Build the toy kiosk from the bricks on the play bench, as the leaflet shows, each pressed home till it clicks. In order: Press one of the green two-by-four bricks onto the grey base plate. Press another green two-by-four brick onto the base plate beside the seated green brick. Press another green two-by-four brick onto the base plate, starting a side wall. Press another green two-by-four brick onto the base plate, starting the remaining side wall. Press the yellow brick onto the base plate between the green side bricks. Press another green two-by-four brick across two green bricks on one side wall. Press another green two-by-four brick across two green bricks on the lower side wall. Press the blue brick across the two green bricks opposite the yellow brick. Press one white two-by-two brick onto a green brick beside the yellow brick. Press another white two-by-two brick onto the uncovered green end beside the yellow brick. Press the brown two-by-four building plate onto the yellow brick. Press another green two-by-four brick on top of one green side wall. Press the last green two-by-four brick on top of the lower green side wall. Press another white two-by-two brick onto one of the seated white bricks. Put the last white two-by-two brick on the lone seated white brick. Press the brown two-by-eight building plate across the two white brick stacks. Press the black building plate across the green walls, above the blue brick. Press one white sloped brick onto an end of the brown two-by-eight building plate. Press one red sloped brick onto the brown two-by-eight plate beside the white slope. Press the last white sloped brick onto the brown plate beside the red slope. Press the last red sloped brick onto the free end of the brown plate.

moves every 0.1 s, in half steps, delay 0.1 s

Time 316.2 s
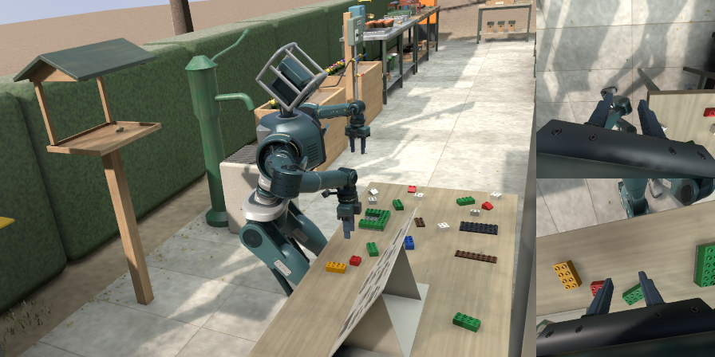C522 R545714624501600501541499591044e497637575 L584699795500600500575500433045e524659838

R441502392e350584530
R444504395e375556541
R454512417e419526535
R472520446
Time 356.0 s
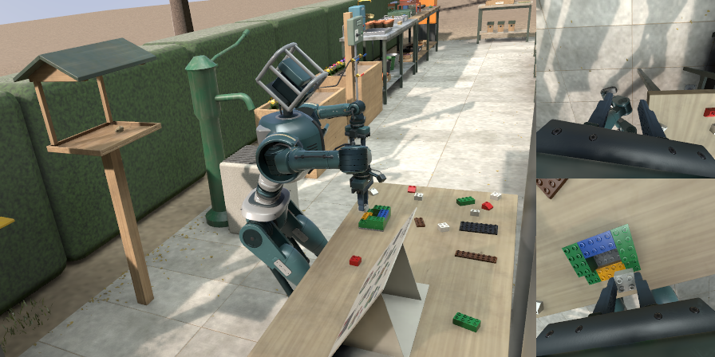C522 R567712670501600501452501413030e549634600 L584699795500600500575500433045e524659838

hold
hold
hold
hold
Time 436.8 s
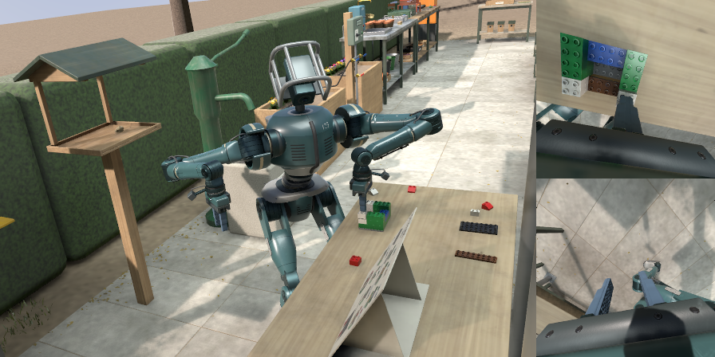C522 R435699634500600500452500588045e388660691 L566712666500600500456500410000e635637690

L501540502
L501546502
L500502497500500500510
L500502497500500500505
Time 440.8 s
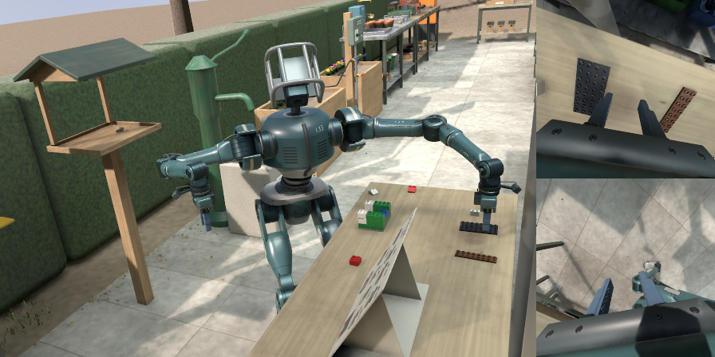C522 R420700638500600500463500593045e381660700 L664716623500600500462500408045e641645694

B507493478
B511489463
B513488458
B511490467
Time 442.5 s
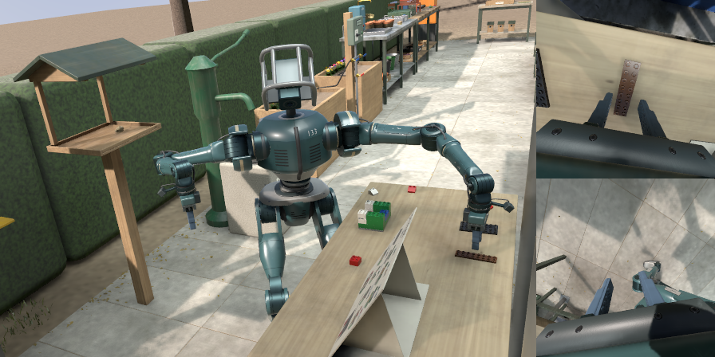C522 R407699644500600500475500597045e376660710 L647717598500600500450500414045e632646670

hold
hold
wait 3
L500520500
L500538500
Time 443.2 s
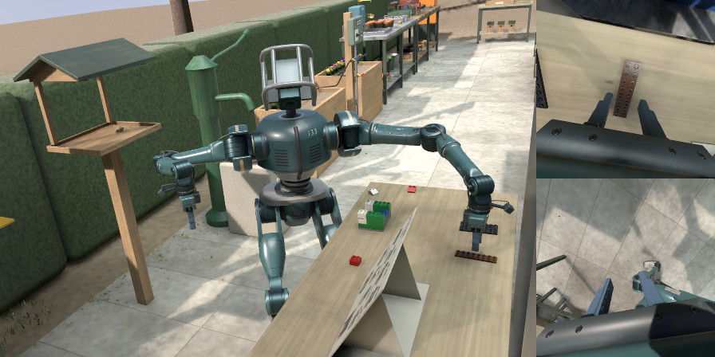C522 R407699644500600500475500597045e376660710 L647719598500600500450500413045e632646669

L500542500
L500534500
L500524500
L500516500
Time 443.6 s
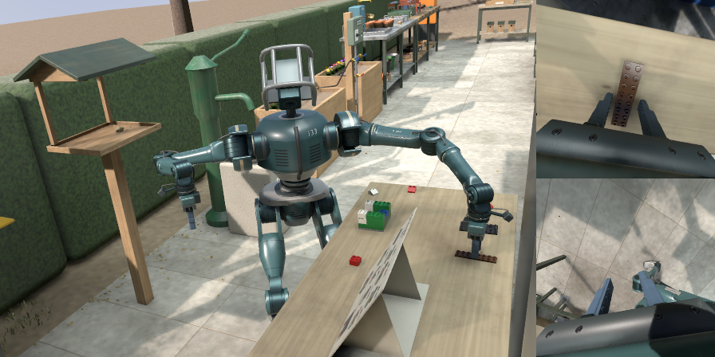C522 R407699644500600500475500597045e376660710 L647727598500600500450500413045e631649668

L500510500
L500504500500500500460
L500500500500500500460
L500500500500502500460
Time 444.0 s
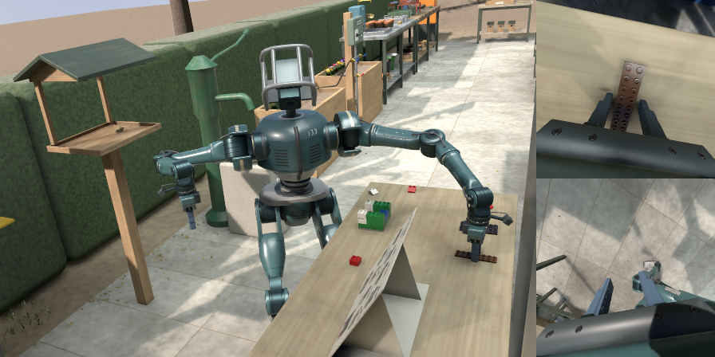C522 R407699644500600500475500597045e376660710 L647729598500600500450500413045e631650667

L500500500500502500464
L500500500500500500500
hold
hold
hold
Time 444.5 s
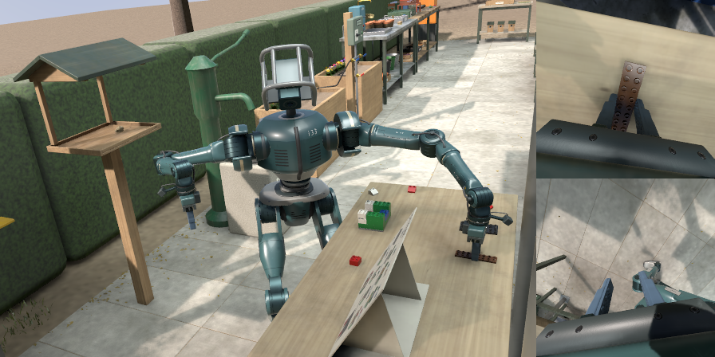C522 R407699644500600500475500597045e376660710 L647729598500600500450500414031e631650667

L500476500
L494450502500498500500
L468436513500490500500
L438440527500482500500
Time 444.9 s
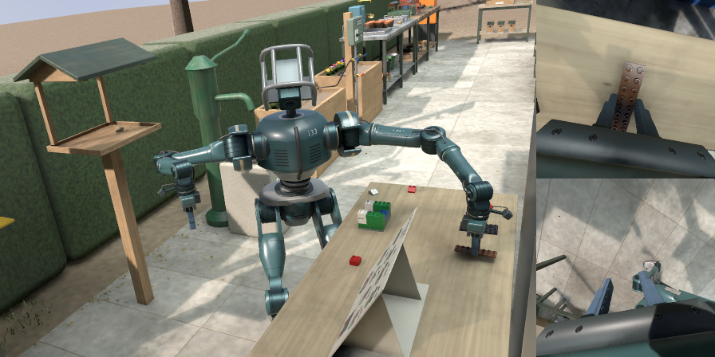C522 R407699644500600500475500597045e376660710 L645722598500600500451500413031e632648669

L407460538500474500500
L387482548500468500500
L379492551501466502500e511486529
L379492551501464502500
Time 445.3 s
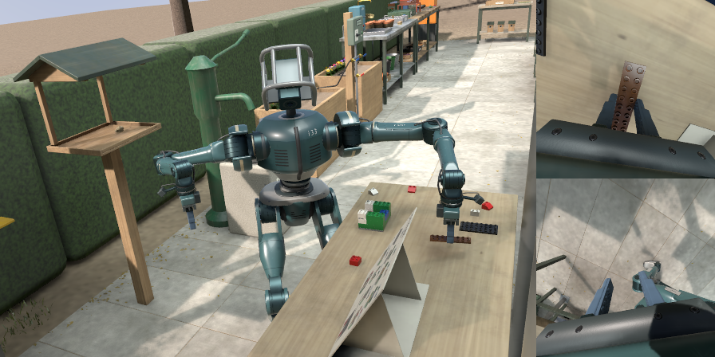C522 R407699644500600500475500597045e376660710 L624715607501600499470500405031e637643679

L378492549501464502500
L376492550501466502500
L376492550501466502500
L378492552500464500500
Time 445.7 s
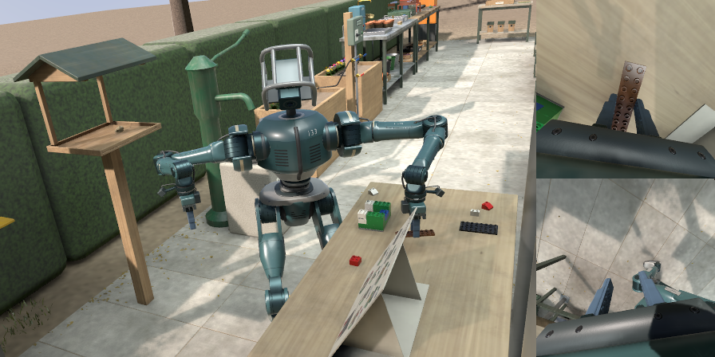C522 R407699644500600500475500597045e376660710 L601713617500600500492500400031e637642681

L379492551502464499500e483486458
L378492549501464502500e473482444
L378492549501464502500e462484432
L378492549500466500500e453486423
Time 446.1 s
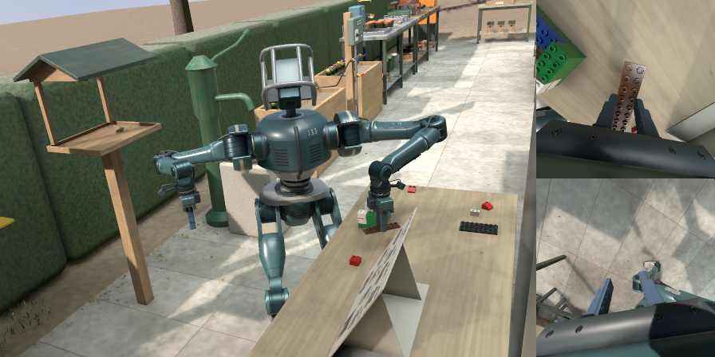C522 R407699644500600500475500597045e376660710 L572711629500600500521500402031e633639672

L378490549500466500500e440488415
L378490549501464502500e425488411
L389492547501466502500e417490417
L401494540500470500500e419496427
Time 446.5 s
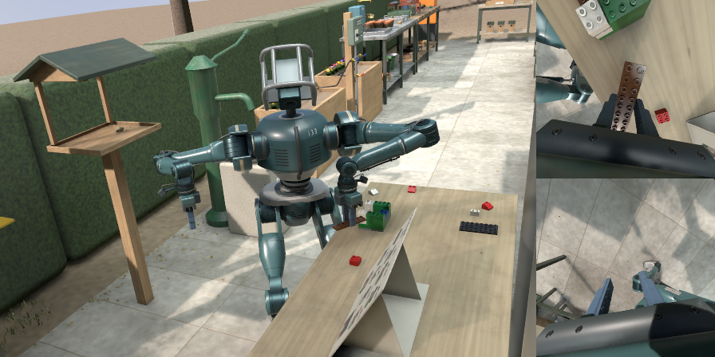C522 R407699644500600500475500597045e376660710 L546709640500600500545500411031e620636654

L426494530498478501500e432498448
L449496521500486503500e451496468
L475498510501492502500
L491500501
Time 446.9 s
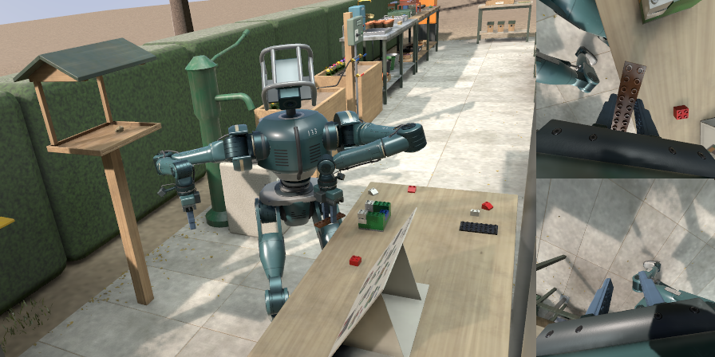C522 R407700644500600500475500597045e376660710 L532708647500600500557500418031e605635642

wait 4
L502500499
hold
L502500499
hold
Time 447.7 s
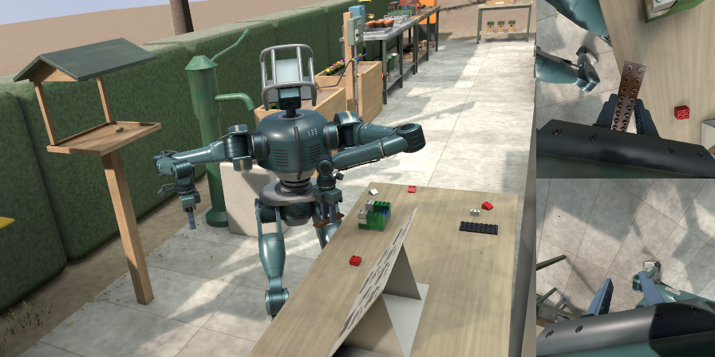C522 R407699644500600500475500597045e376660710 L531708646500600500558500419031e604635642

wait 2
B499501505
B497502518
B494504536
B491506552
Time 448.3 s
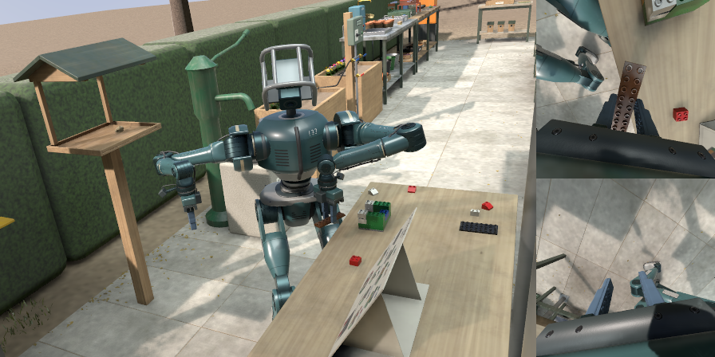C522 R409700642500600500473500596045e376660708 L533708647500600500560500420031e606635644

B489507559
B489507558
B491506549
B494504535
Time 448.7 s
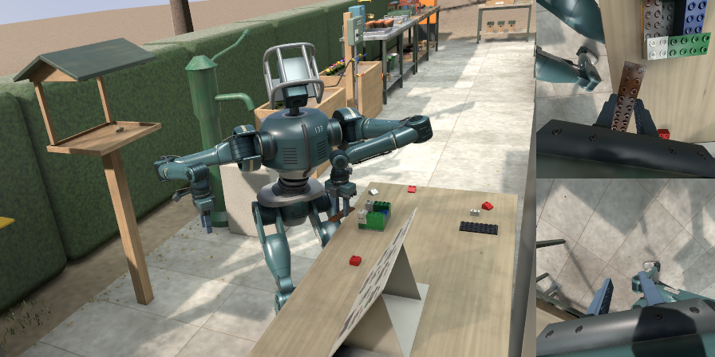C522 R424699632500600500457500590045e381660691 L546708658500600500572500431031e618635667

B498502517
B500502512
B500506523
B500511542
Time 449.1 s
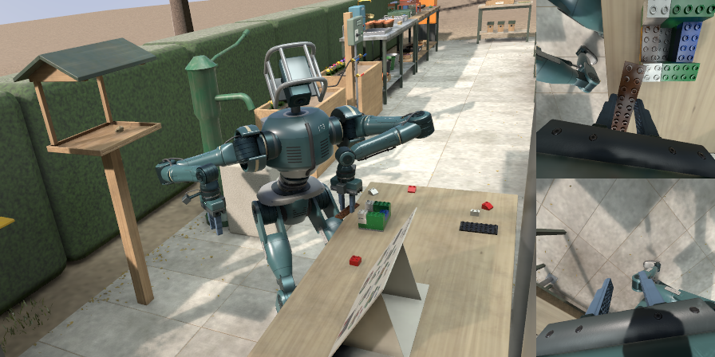C522 R432700627500600500451500587045e384660684 L551708662500600500577500436031e623635677

B500515555
B500516559
B499514555
B499511544
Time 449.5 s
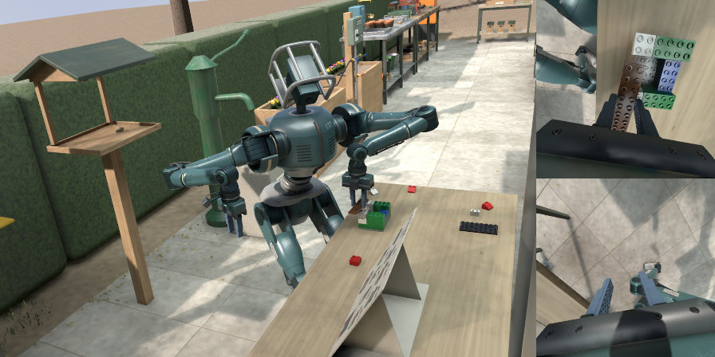C522 R452699619500600500438500579045e396660668 L565708671500600500586500449031e633635696

B500507527
hold
hold
hold
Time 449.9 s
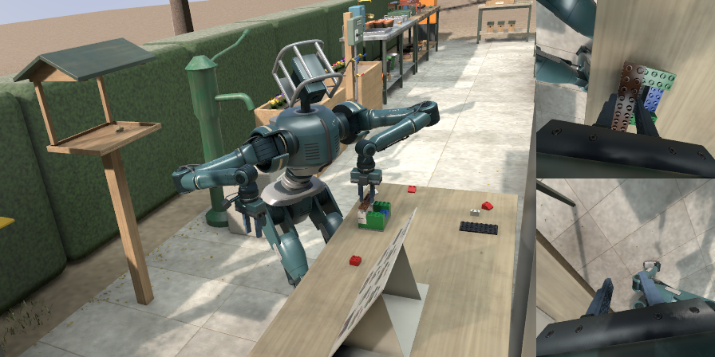C522 R464699616500600500431500573045e405660659 L572708678500600500590500457031e638635709

hold
hold
L500502500
L499504498
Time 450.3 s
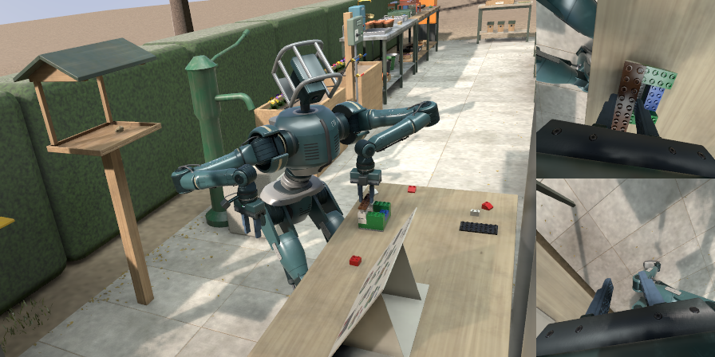C522 R464699616500600500432500573045e404660659 L572708678500600500590500456031e638635708

L499512498
L500518500
hold
L500504500
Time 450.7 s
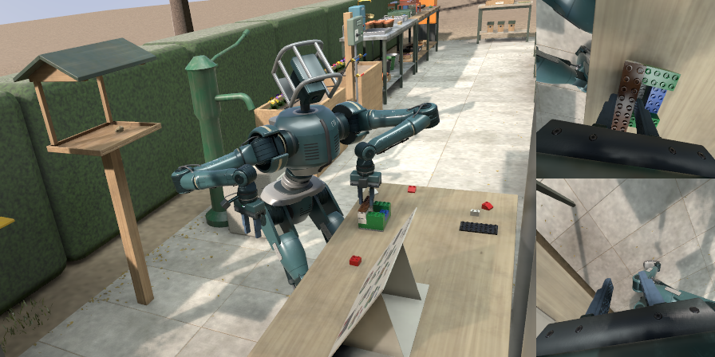C522 R464699616500600500432500573045e404660659 L571711678500600500590500456031e638636708

hold
L500500500500502500500
hold
hold
hold
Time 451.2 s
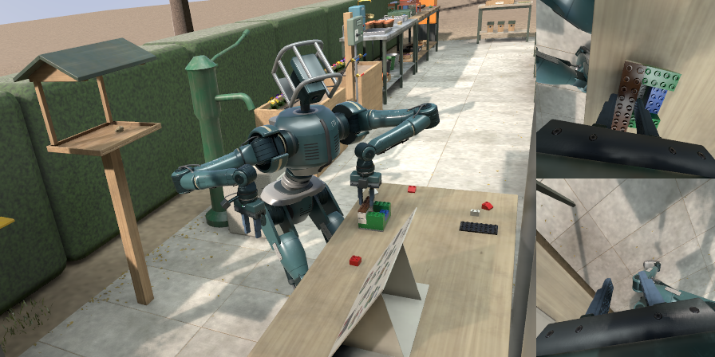C522 R464699616500600500432500573045e404660659 L571711678500600500590500455031e638637708

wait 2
L502504499
L502510499498498501500
L500510500
L501512502
L500518500
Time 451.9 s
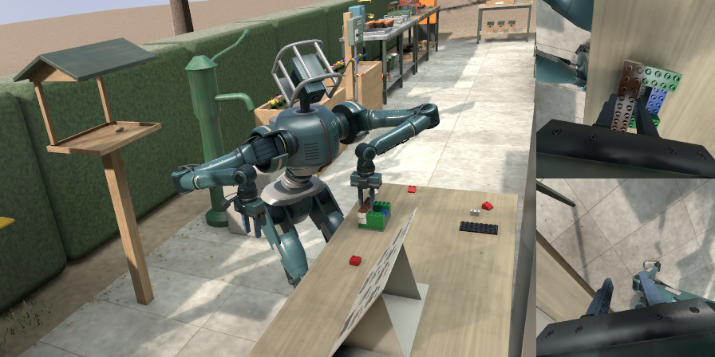C522 R464699616500600500432500573045e404660659 L572711677499600499590500456031e638637708

L501524502
L501530502
L501532502
L501532502
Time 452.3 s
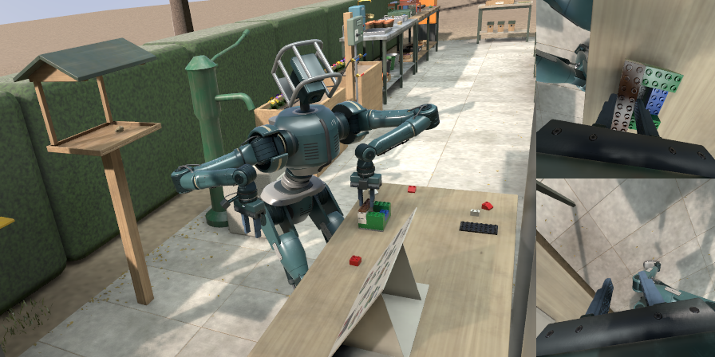C522 R463699616500600500432500573045e404660659 L572712677499600498590500456032e638638708

hold
hold
hold
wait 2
L503510500509500496500
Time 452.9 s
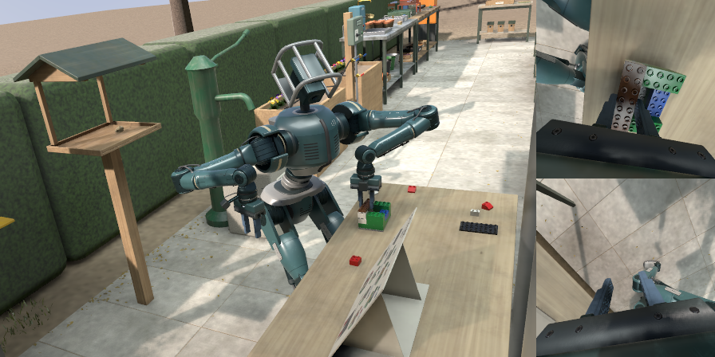C522 R463699616500600500432500573045e404660659 L571714677499600499590500456031e638639708

L503502500515500494500
L501498502
L501498502505498497500
hold
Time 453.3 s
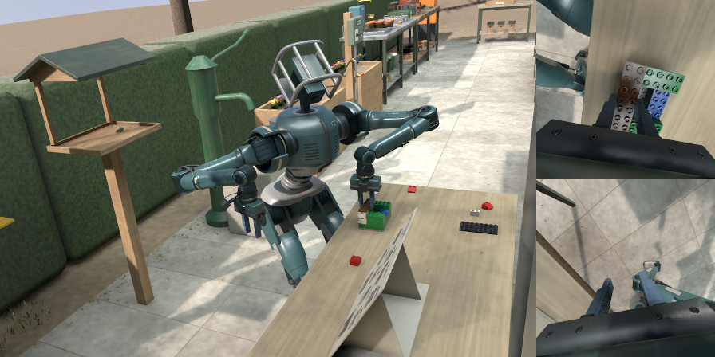C522 R464699616500600500432500573045e404660659 L572713677502600505590501456031e636638705

L500500500502500499500
hold
hold
L500500500502500499500
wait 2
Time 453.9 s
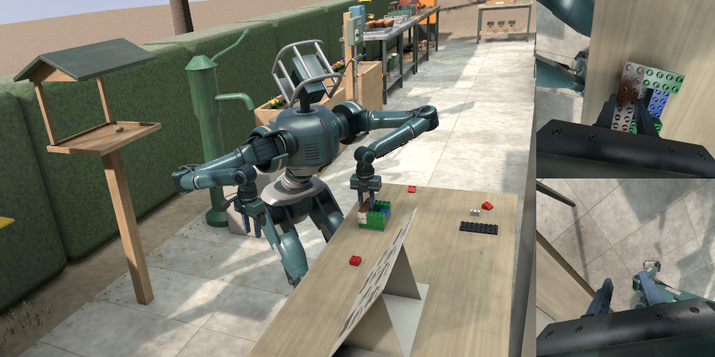C522 R464699616500600500432500573045e404660659 L572713677502600506590500456031e636638705

hold
hold
L501500502509500496500
L503500500514500492500
L503500500513500494500
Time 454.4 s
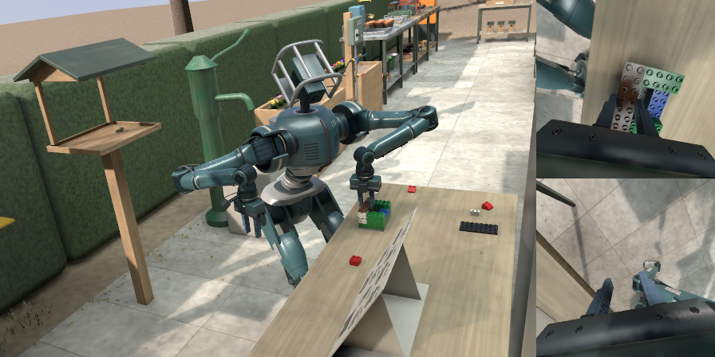C522 R464699616500600500432500573045e404660659 L572713677504599509590501456031e635638704

L501498502
hold
L501500502
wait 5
L502500503505502497500
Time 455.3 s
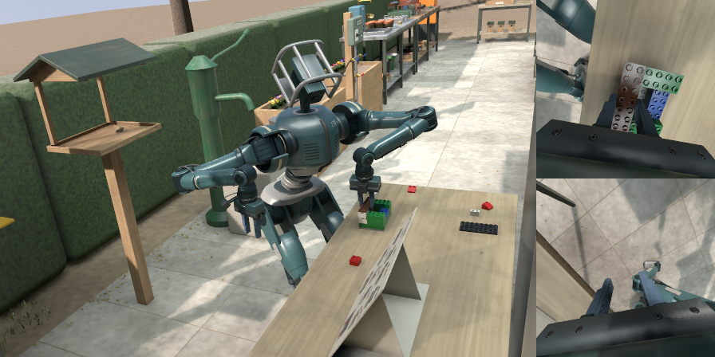C522 R464699616500600500432500573045e404660659 L572713678506599513590500456031e634638702

L505500507508502497500
L503500505508502497500
L502498503
hold
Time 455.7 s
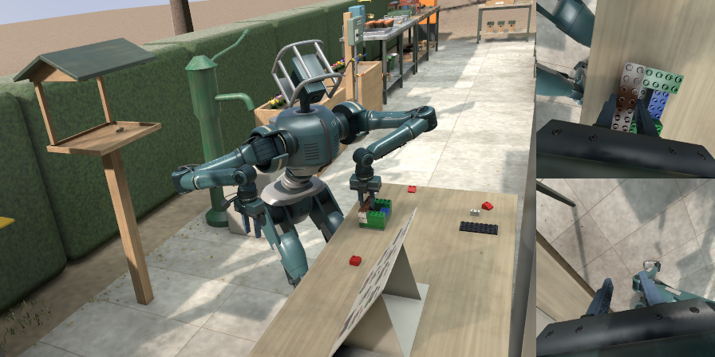C522 R464699616500600500432500573045e404660659 L572712678507598516589501455031e633637701

L500500500
hold
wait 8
L500502503497500502500
L501504504492500503500
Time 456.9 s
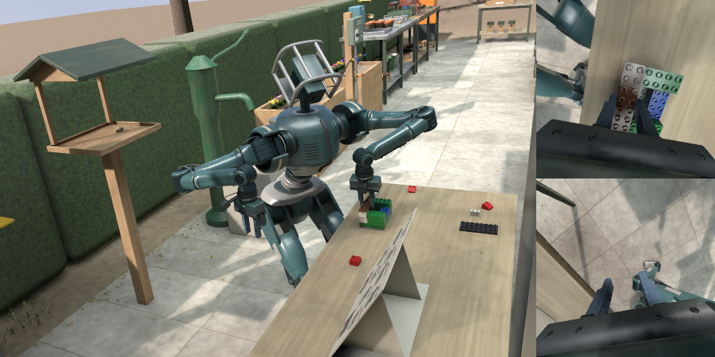C522 R464699616500600500432500573045e404660659 L572712678508598516589501455031e633637701

L502506506491500504500
L503506505493500505500
L503504505495500503500
L502504503497500502519
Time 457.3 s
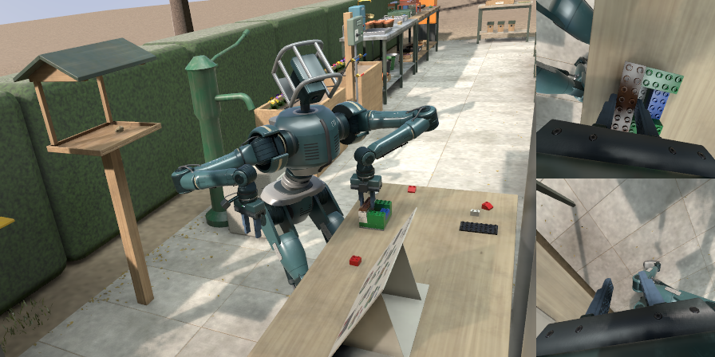C522 R464699616500600500432500573045e404660659 L573713679504599510589501455031e636638704

hold
hold
hold
L500498500500500500516
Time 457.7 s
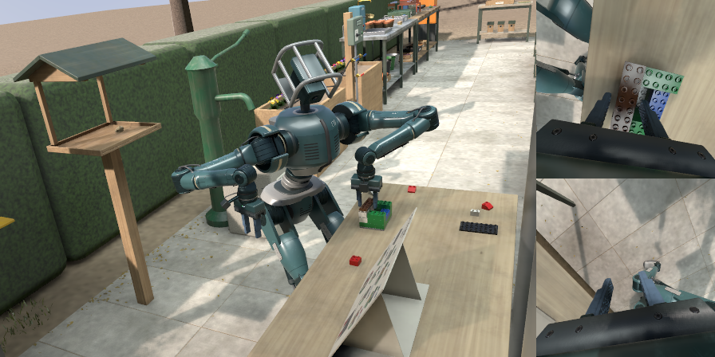C522 R464699616500600500432500573045e404660659 L573714680503600509589501455050e637639706

L500490500
L500480500500500500530
L500474500
L500474497499500498535
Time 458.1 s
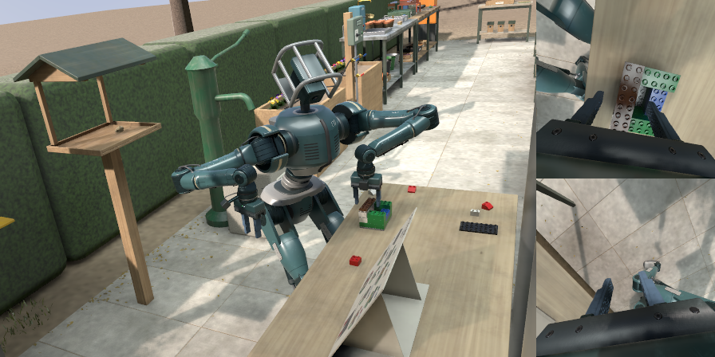C522 R464699616500600500432500573045e404660659 L573712680503600509589501455075e637637706

L502482482496500498500e495482496
L505492465490500497500e491486491
L504496458489500495500
L503496456489500495500
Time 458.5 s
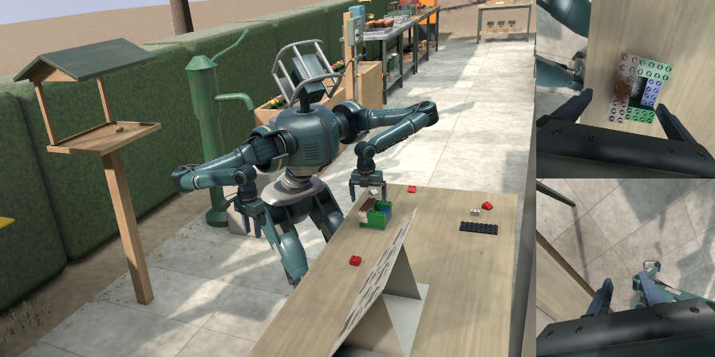C522 R464699616500600500432500573045e404660659 L574708675505600504589497455110e636634706

L503496456489500498500
L506496459489500498500
L503498476
hold
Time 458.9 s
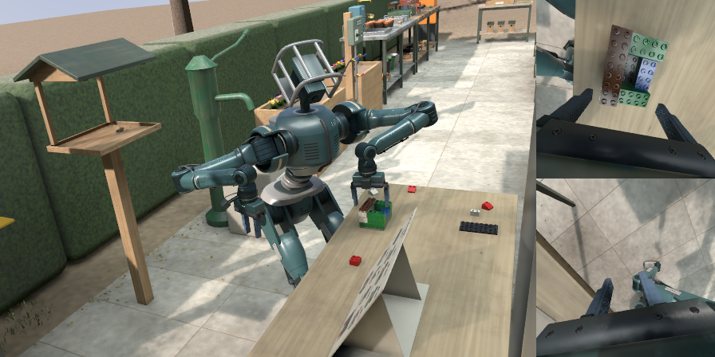C522 R464699616500600500432500573045e404660659 L574707666507600497589492455110e634633703

hold
L500500500
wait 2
L501514502499502498500
L501528502
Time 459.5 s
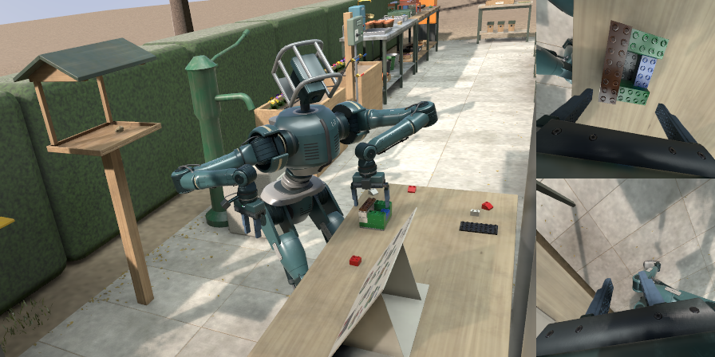C522 R464699616500600500432500573045e404660659 L574707665508600496589492455110e634633703

L498532501
L500528500
L502522499
L503514498
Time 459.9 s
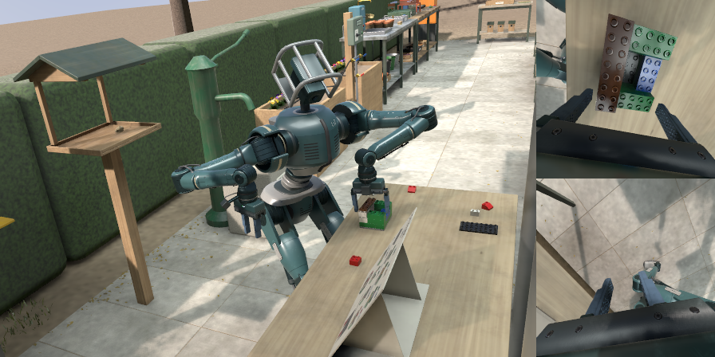C522 R464699616500600500432500573045e404660659 L574713666508600496589491455110e634637702

L503506498
L503502498
L503500498
L503500498
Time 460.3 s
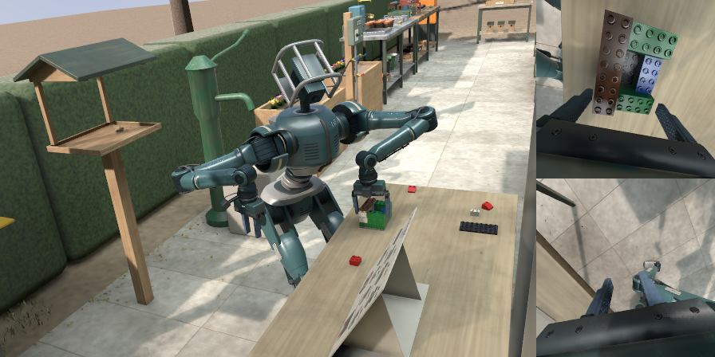C522 R464699616500600500432500573045e404660659 L575715665508600496589491455110e634638702

L505500497
L505500497
L503500498
L502500496
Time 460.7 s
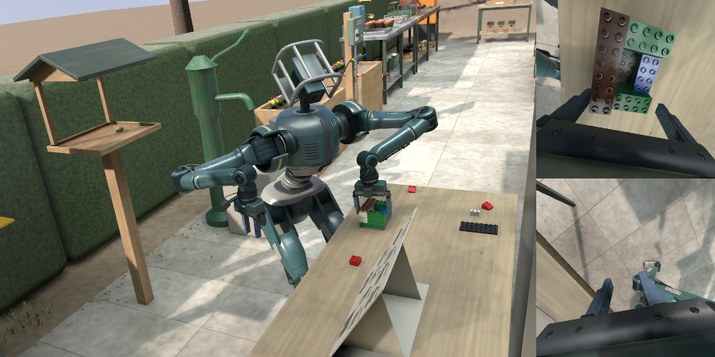C522 R464699616500600500432500573045e404660659 L576715665508600496589491455110e634638702

hold
L500500500
hold
hold
hold
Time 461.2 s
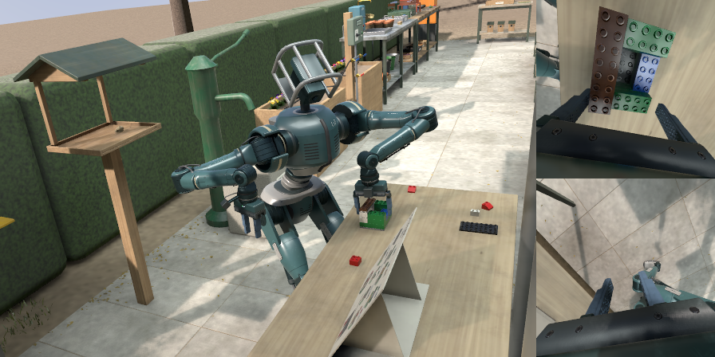C522 R464699616500600500432500573045e404660659 L576715664508600496589491455110e634638702

L497498502
L492492503
L492476503
L494460502501500502467
L489458505503500505500
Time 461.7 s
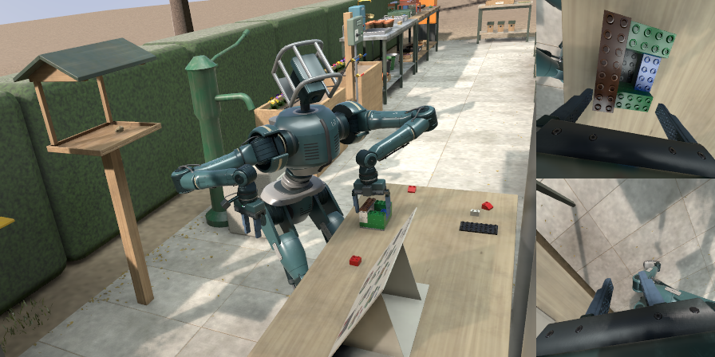C522 R464699616500600500432500573045e404660659 L575712665508600496589491455110e634637702

L479468512504498509460e498482504
L472482515505498511460
L468492517504500509460
L475500513503500505460
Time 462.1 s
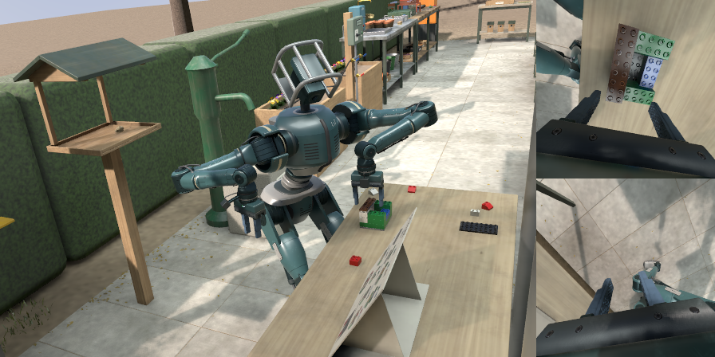C522 R464699616500600500432500573045e404660659 L572706666503600498589496455084e634633703

L486504505501500502460
L496504501501500502460
L498502501500500500460
L500500500500500500460
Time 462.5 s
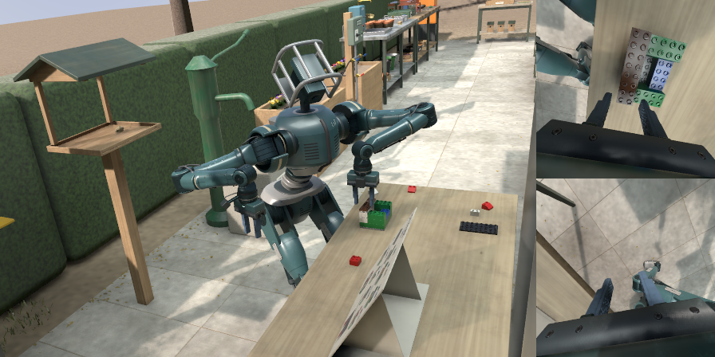C522 R464699616500600500432500573045e404660659 L567706669500600500589500455044e633634701

L500500500500500500466
hold
hold
hold
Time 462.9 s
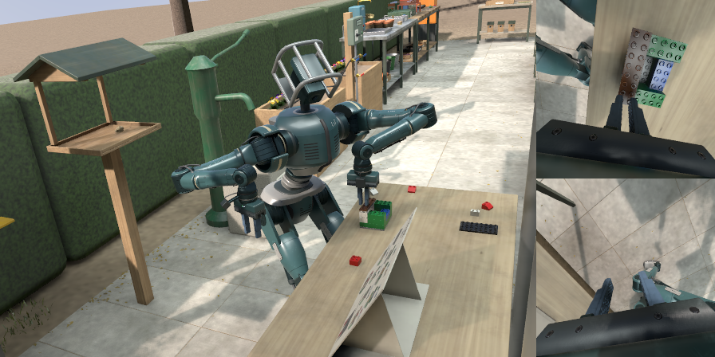C522 R464699616500600500432500573045e404660659 L567706669500600500589500455008e633634701

hold
L500508500
L500516500
L500518500
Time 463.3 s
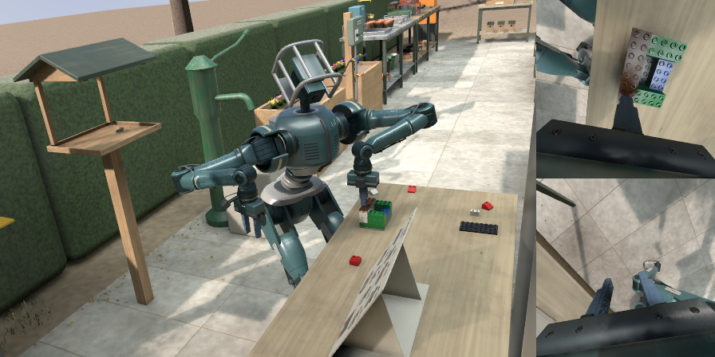C522 R464699616500600500432500573045e404660659 L567706669500600500589500455000e633634701

L500516500
L500516500
L501518502
L501522502
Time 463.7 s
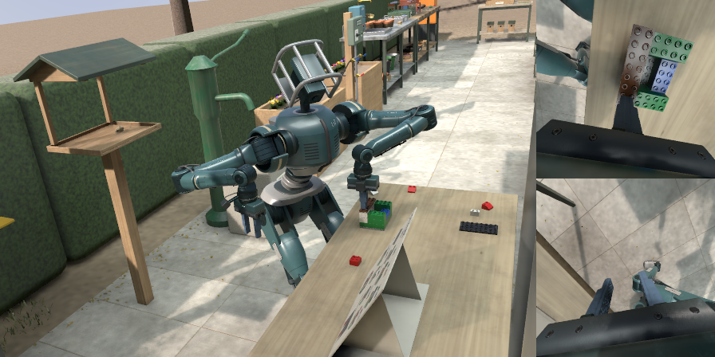C522 R464699616500600500432500573045e404660659 L567710669500600500589500455000e633636701

L501524502
L502526503
L502530503
hold
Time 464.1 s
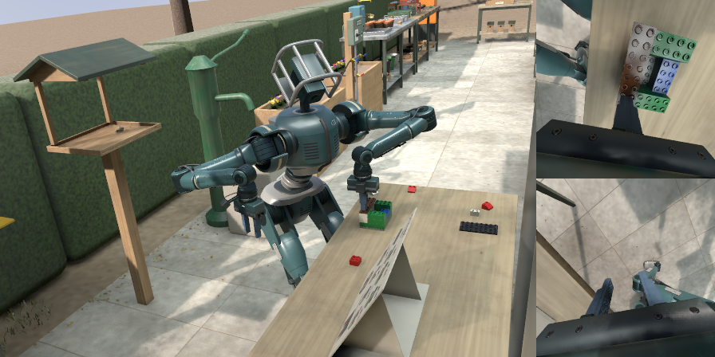C522 R463699616500600500432500573045e404660659 L567711668500600499589500455000e633637700

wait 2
L502514503
L502498503
L505488511
L511480522
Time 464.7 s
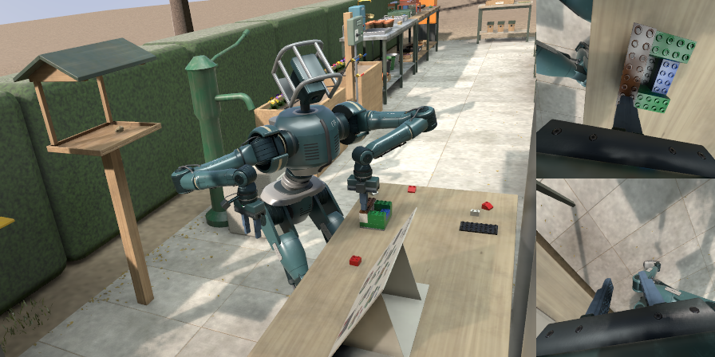C522 R464700616500600500432500573045e404660659 L568711669500600500589500455000e633637701

L521484544
L533492567
L539498580e540492574
L538502578e534494576
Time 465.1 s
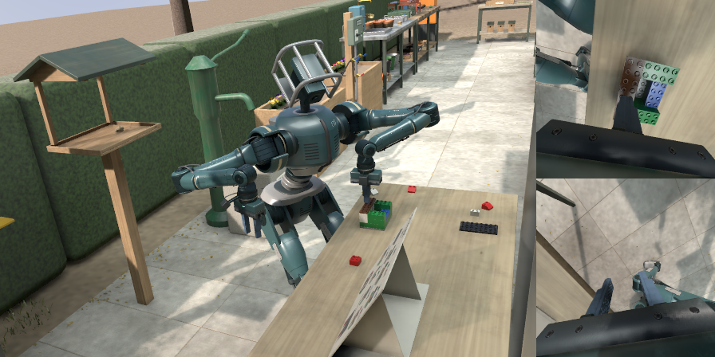C522 R464699616500600500432500573045e404660659 L573708680500600500589500455000e638635709

L526506555
L515508528
L507510510
L502512503
